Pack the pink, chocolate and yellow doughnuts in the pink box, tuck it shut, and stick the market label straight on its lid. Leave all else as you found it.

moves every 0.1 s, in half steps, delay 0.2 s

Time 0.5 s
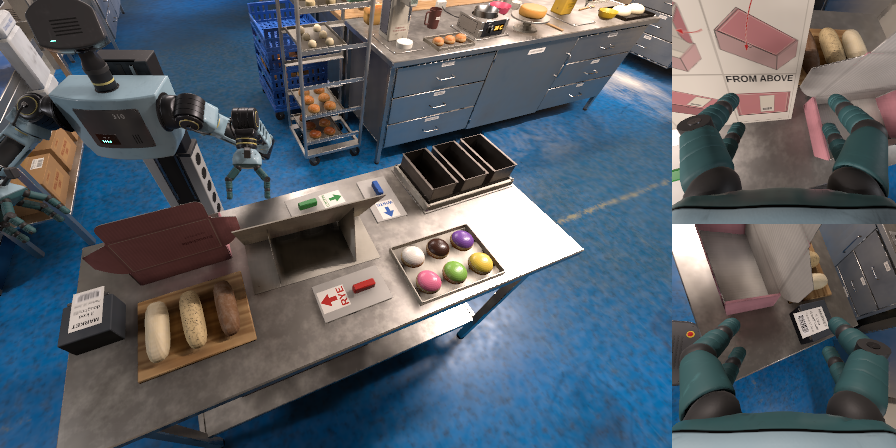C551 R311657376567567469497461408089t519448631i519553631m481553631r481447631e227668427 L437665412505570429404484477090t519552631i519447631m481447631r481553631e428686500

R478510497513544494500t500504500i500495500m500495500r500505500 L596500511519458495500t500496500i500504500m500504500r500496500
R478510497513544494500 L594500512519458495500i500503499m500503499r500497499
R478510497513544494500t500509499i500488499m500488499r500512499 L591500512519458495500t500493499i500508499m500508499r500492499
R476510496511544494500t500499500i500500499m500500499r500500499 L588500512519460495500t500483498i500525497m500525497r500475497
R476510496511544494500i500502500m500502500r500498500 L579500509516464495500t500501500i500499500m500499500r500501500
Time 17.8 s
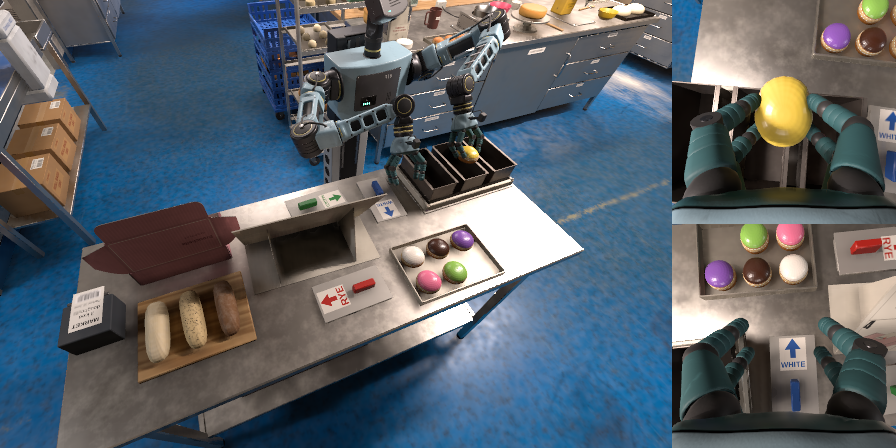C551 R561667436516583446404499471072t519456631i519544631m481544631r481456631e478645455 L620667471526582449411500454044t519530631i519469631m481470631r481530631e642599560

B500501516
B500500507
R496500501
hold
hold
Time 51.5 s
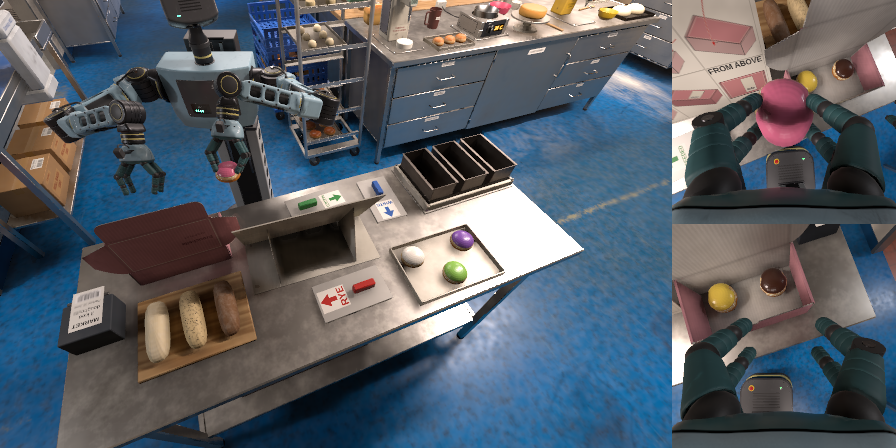C551 R352667417504582443400500492065t519459631i519541631m481541631r481459631e284646471 L421648423494581442400491498044t519530631i519470631m481471631r481530631e491634481

B504434545
B503437542
B503442539
B503447536
B503454532
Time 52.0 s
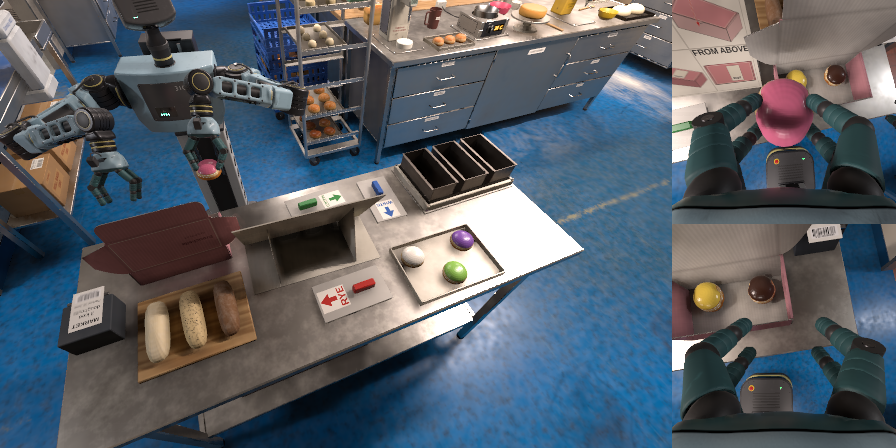C551 R340667408514582444403500476065t519459631i519541631m481541631r481459631e263646450 L406648425504581442402491482044t519530631i519470631m481471631r481530631e465634494

L504500502500500500500 B502460527
B501467522
B500475517
L502498506 B500483512
B500491506
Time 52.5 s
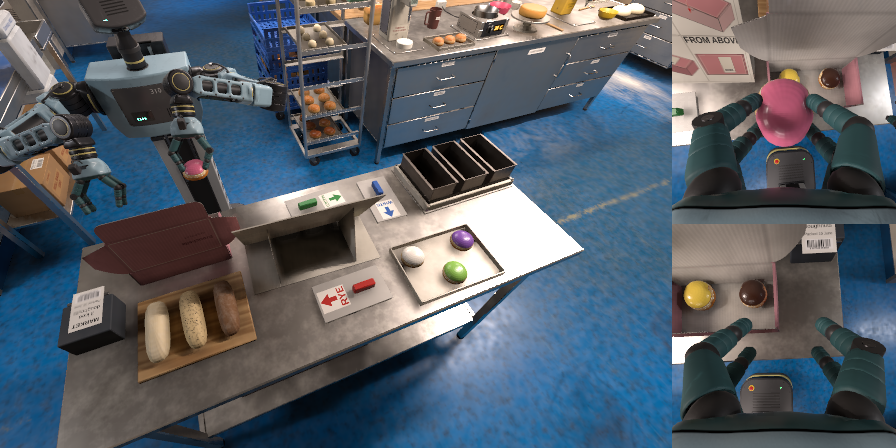C551 R332667401519582446406500466065t519459631i519541631m481541631r481459631e251646434 L397648425510581443404492472044t519530631i519470631m481471631r481530631e447634500

hold
hold
hold
hold
hold
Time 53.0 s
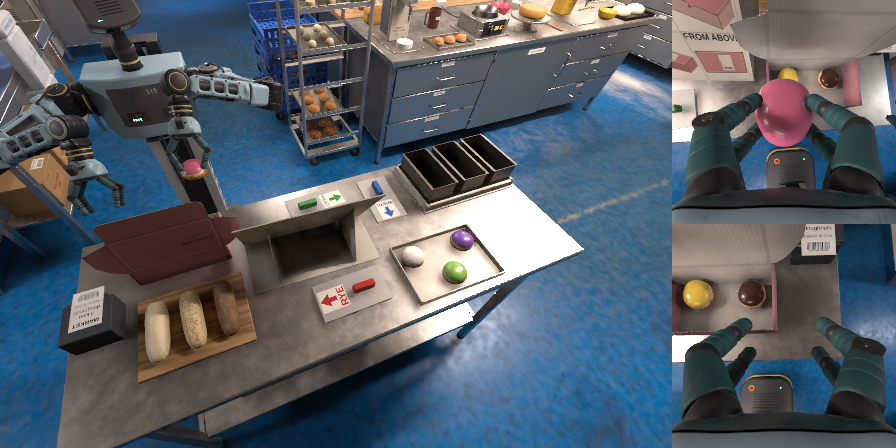C551 R332667400520582446406500465065t519459631i519541631m481541631r481459631e249646430 L396648425510581443405491470044t519530631i519470631m481471631r481530631e444634501

L485520484506498501500
L471542464511498501500
L458566444517496502500
L449576433518496501500
L444584429521496501500
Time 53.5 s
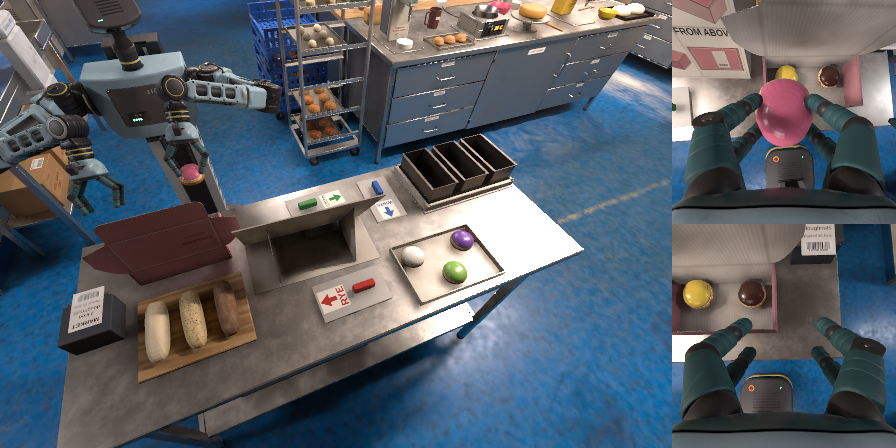C551 R332667401520582446406500465065t519459631i519541631m481541631r481459631e249646430 L393653422510584446405492469044t519530631i519470631m481471631r481530631e442635498

L443586428521496501500
L443586428521496501500
L444586429521496501500
L448592434518496501500
L456598441516496500500
